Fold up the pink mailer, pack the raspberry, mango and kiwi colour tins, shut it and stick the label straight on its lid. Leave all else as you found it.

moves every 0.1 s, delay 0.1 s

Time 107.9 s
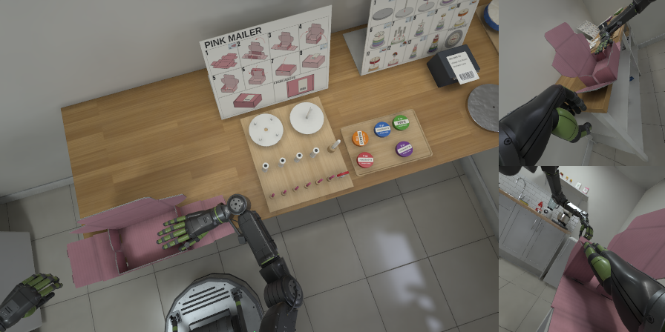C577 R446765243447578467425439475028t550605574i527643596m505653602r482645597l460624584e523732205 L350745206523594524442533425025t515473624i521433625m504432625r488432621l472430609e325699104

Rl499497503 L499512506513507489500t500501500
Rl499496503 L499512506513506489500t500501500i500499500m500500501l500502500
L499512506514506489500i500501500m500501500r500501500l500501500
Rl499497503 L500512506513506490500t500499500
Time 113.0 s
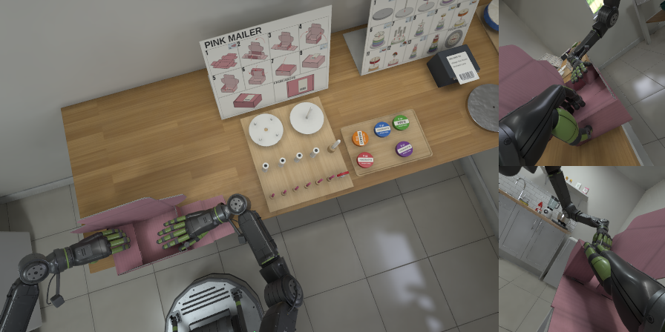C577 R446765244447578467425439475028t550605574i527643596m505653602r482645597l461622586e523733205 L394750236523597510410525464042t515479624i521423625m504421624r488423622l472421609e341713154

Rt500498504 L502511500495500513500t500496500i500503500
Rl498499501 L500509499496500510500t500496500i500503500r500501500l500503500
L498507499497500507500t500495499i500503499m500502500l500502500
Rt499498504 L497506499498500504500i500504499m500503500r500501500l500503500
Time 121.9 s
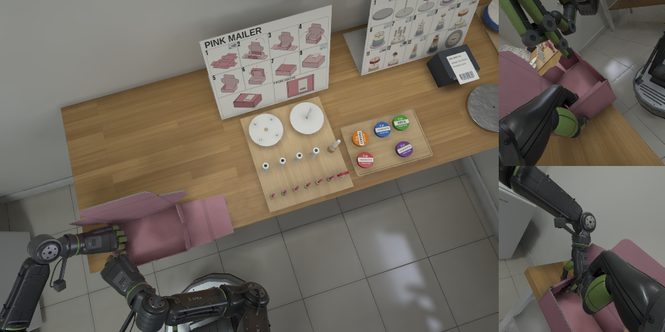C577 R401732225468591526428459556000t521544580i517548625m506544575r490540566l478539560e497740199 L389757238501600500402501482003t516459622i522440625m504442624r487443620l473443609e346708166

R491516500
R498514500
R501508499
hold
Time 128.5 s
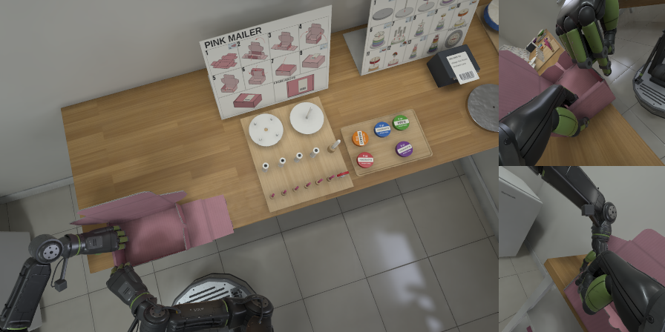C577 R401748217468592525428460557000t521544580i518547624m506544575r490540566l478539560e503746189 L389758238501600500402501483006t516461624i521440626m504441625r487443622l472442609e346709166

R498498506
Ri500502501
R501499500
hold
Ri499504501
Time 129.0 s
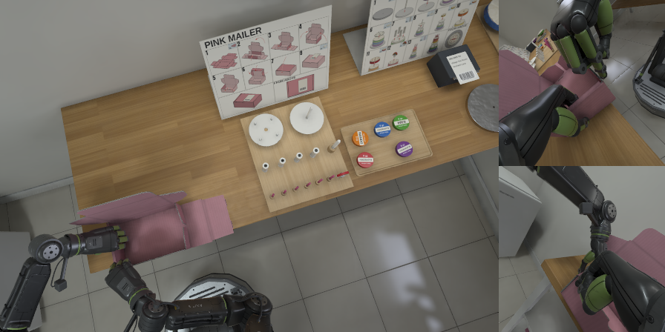C577 R400748218468591525428460556000t521544580i518546624m506544575r490540566l478539560e503745190 L389758238501600500402501483006t515461624i521440626m504441625r487443622l472442609e346709166

Ri499505502
Ri499504501 Lt500493497i500505498m500501500r501502499
L501501499500500502500t500487495i500508497m500502500
Ri499505501 L501502499500500503500t500485494i500509497m500503499r500503499
L501502499499500503500r500502499
L501502499499500503500i500510497
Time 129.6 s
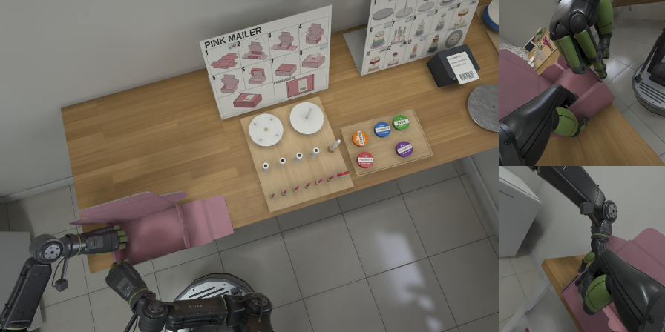C577 R400748218468591525428460556000t521544580i518546624m506544575r490540566l478539560e503745190 L389758238498600500402498483005t515460623i521440625m504441625r488443621l472442609e346708166

Ri499506502 L501503499499500503500
L501504499499500503500
Ri499506502 L501504499
hold
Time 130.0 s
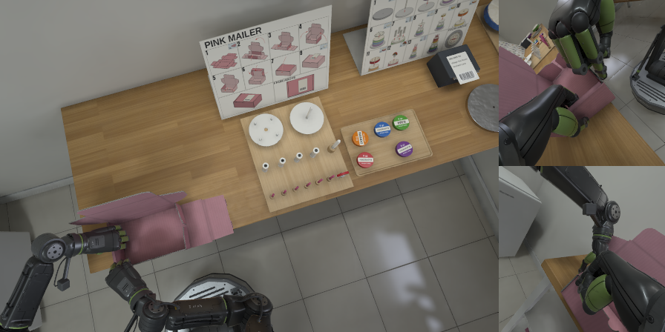C577 R400748218468591525428460556000t521544580i517547624m506544575r490540566l478539560e503745190 L389759239495600499402495483004t515460623i522440625m504441625r488444621l472442609e347708167

hold
R501500496
R502500492
R502499493500501500500i500502500
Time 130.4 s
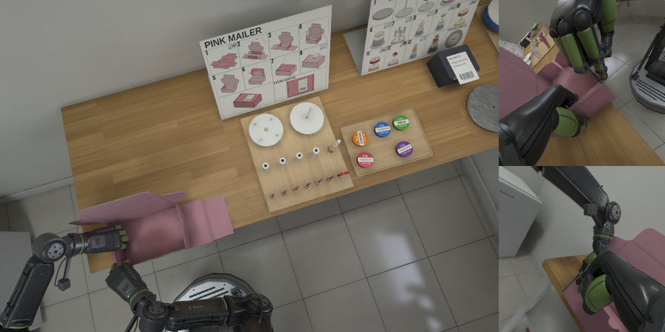C577 R400748217468591525428460557000t521544580i517551626m506544575r490540566l478539560e503746189 L389759239494600499402494483004t516460623i522441625m504441625r488444621l472442609e347707167

Ri500497499
Li499509497m501501500
Ri501496499
R500498500i500498500
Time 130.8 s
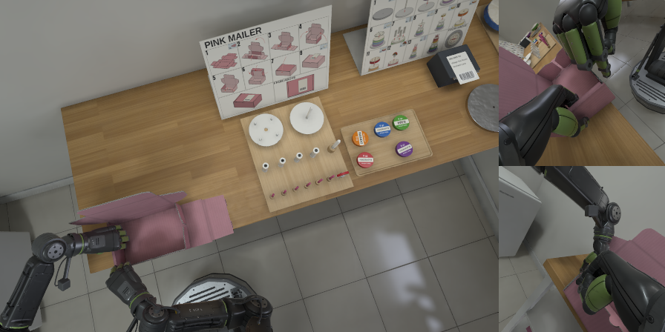C577 R401748216469591525429460557000t521544580i517549625m506544575r490540566l478539560e503746188 L389759239494600499402494483005t516460623i521440625m504441625r488444621l472442609e347707167

R499489500
R498480502
R495482510
R492491519 Lt501485494
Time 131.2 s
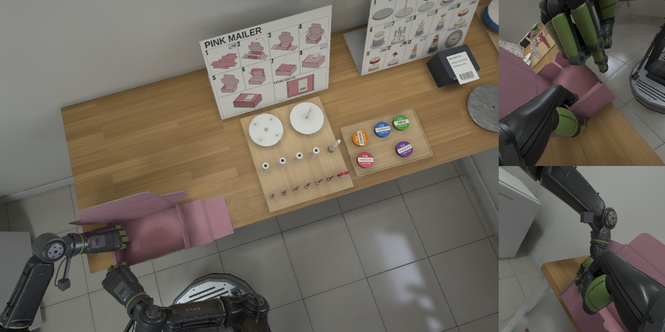C577 R399742218469591525429460557000t521544580i517547624m506544575r490540566l478539560e499745191 L389759239494600499402494483005t515460623i521440625m504441626r488444621l472442609e347707167

R492499521
R494503516e498495509
R497508509e502498504 L501504499500500501500
R500512502e505502498
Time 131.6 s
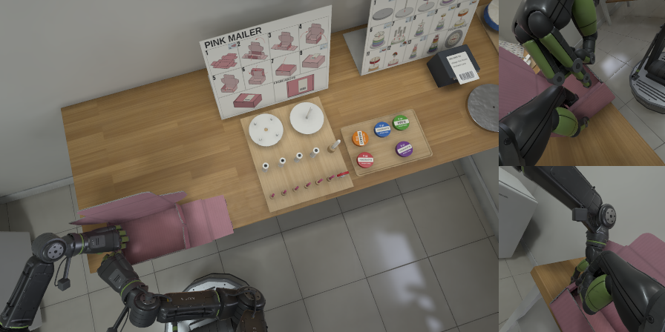C577 R396743225469592525428460557000t521544580i517547624m506544575r490540566l478539560e497743195 L389759239494600499402494483005t516460623i521440625m504441626r488444621l472442609e347707167

R502513500e506503495
R502512500e506503495
R503515500e506503495
R504518501i500502501e506503496
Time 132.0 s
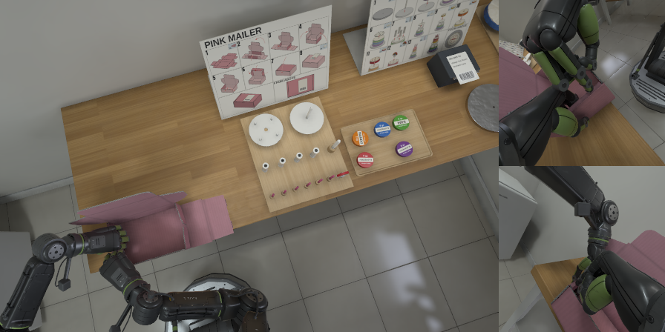C577 R396745225467591526429458556000t521544580i517547624m506544575r490540566l478539560e499743194 L389759239494600499402494482005t516460623i521440625m504441626r488444621l472442609e347707167

Re505502496
R502518502
hold
Ri500498499
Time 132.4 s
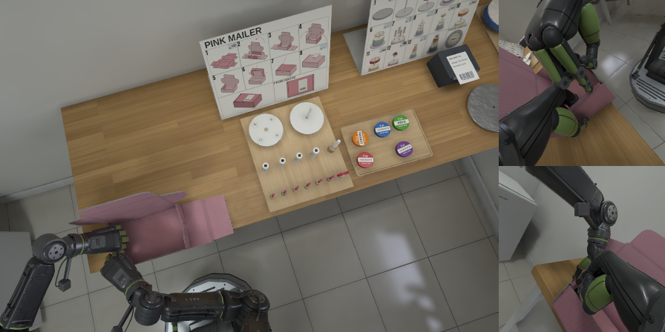C577 R396745225466590527429456556000t521544580i517550625m506544575r490540566l478539560e500744193 L389759238493600499402493482005t515460623i521441625m504441626r488444621l472442609e347707167

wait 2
L500503499t501487495i500508498m499501500
Ri500497499 L500502499t500489496i500507498r500501500
Lt500491497i500506498m500501500
Ri500496499 Lt500492497
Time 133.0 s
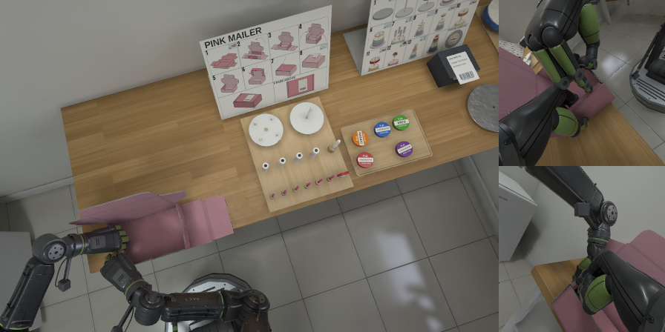C577 R396745225465590527430456556000t521544580i517550625m506544575r490540566l478539560e500744193 L389759238494600499402493482005t515461623i521440626m503441626r487443621l472442609e347707167

Lt501493498i499505499
hold
Ri501496499 Lt501494498
R503519503 L500502500
R504521503
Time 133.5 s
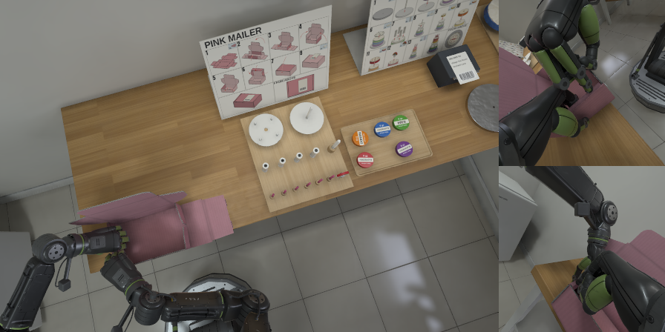C577 R396745225465590527430456556000t521544580i517549625m506544575r490540566l478539560e500744193 L390759238494600499402493482006t515461623i520440626m504441626r487443621l472442609e347707167

R504523503i500496498 Lt501494498
R504524504i500495498
R504525504
hold
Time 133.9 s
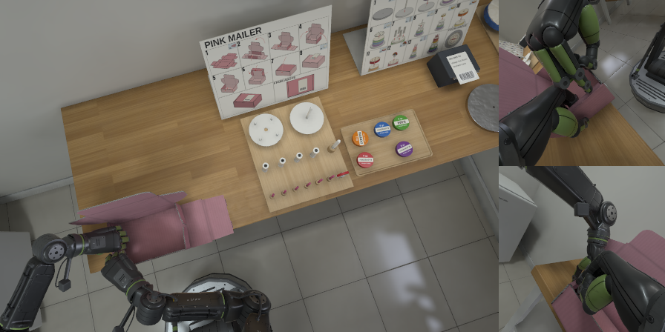C577 R397745225464589527430455555000t521544580i517550625m506544575r490540566l478539560e501744193 L390759238493600499402493482006t515461623i520440626m504441626r487443621l472442609e347707167

hold
hold
R503519505i501493498 Lt502485495i500509497m500503499r500502499
R502514505 Lt504473487i500516494m500507497r501504498l500501500
R500508505i501492497 Lt506465480i499521491m500509495r501505498
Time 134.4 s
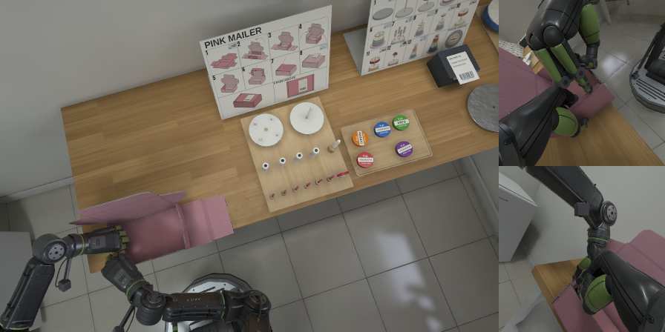C577 R397745225465590526429456556000t521544580i517550625m506544575r490540566l478539560e500744193 L389759238494600499402493483004t515460623i521440626m504441626r488444621l472442609e347707167

R500503504i501491497
R500498503 Lt505466480i500522490m501509496r500504498l500501500
R500494502i501493497 Lt505469483i503520491
R500494500500501500500i500497499 Lt503476489i503517494m501506498r500503499
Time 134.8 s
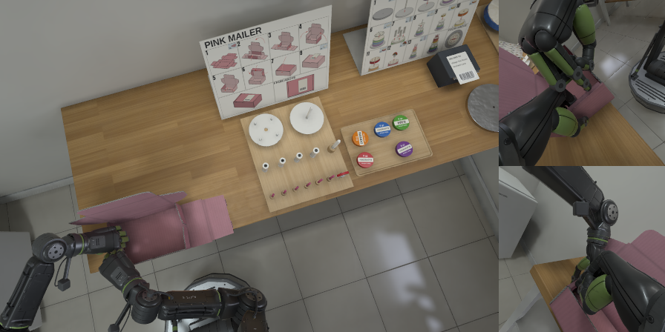C577 R396744226469591525429460557000t521544580i518542622m506544575r490540566l478539560e498743194 L389759238494600499402494483003t516459623i519440625m504441625r487444621l472443609e347707167

Ri500502501 Lt502483493i501512496m500504499r500502499
R501498498i499504501 L501500498t499494498i499504499m500501500r500501500
Ri499503501 Lt499500500i498500500m500499500r500499500l500499500
L501500499t499502500i499497500m500497500r500497500l500496500
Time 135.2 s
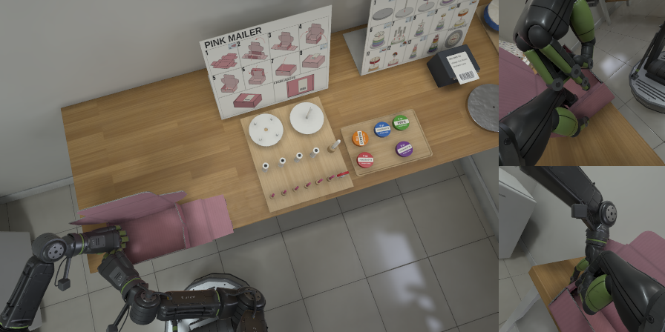C577 R396743226468591526429459558000t521544580i518545623m506544575r490540566l478539560e497743194 L389759238494600499402494483005t516460623i519440626m504441626r487443621l472443609e347707167

Lm500497499
Lt500501499i499499499
Ri500502501 Lt500503500i499497500m500497500r500497500l500497500
Lt500503500i498497500m500498501
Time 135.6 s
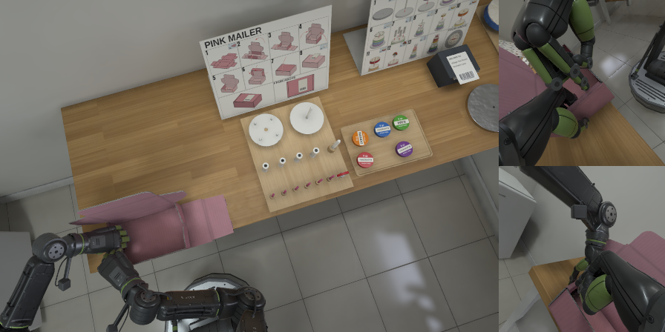C577 R396743226468591526429459558000t521544580i518546624m506544575r490540566l478539560e497743194 L389759238493600498402493483011t515463623i518436625m504437625r487440621l473439609e347707167

Lt500506500i499496500m500497500r500495500l500493500
L501497500t500506501i501499500
Lt500506501i502500500r500497501
hold
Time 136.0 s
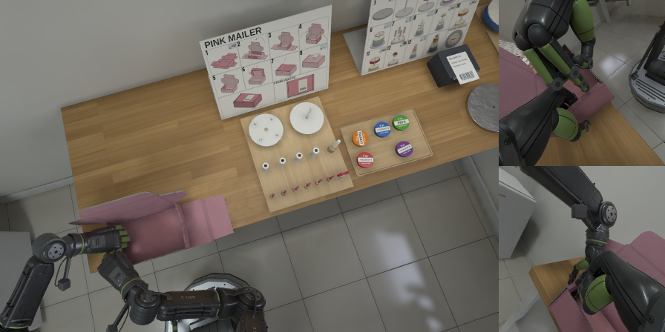C577 R396743226468591526429459558000t521544580i518547624m506544575r490540566l478539560e497743194 L389759239494600499402493483021t515470624i518434625m504434625r487435621l473432609e347707167

Li503500500r500499500
hold
hold
hold
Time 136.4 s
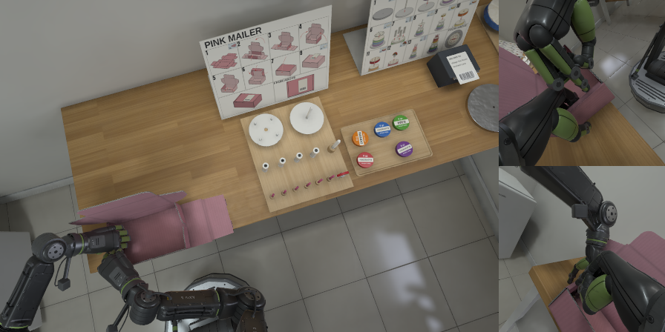C577 R396743226468591526429459558000t521544580i518547624m506544575r490540566l478539560e497743194 L389759239494600499402493483022t515471624i521434626m504434625r487434621l473432609e347707167

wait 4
L502498498
L502498497
L501499498
hold
hold
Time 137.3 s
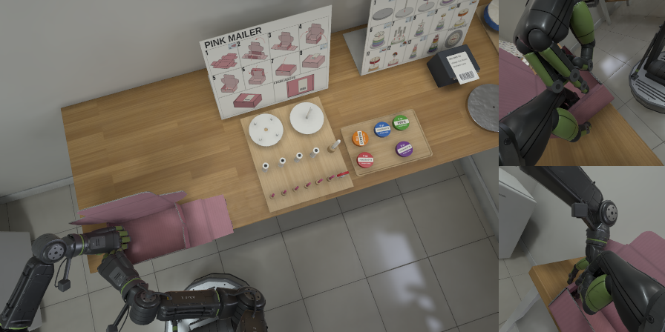C577 R396743226468591526429459558000t521544580i518547624m506544575r490540566l478539560e497743194 L389758238493600499402493483022t515471624i521434626m504434625r487434621l473432609e346707167

R501504501
R502509502
R502511502500499500500
R502513501
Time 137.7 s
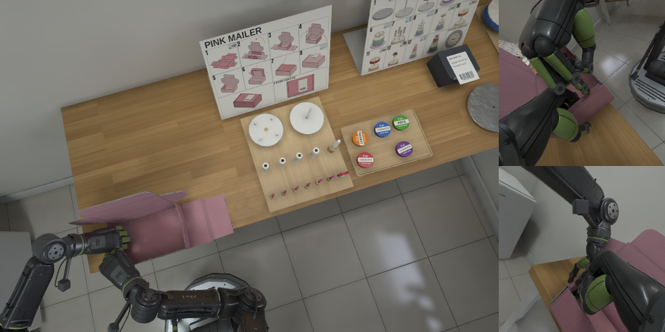C577 R396745227467591526429458557000t521544580i518547624m506544575r490540566l478539560e498743194 L389758238493600499402493483022t515471624i521434626m504434625r487434621l473432609e346707167

R503516501i499501500
R503519501
R502520502
Ri500501500
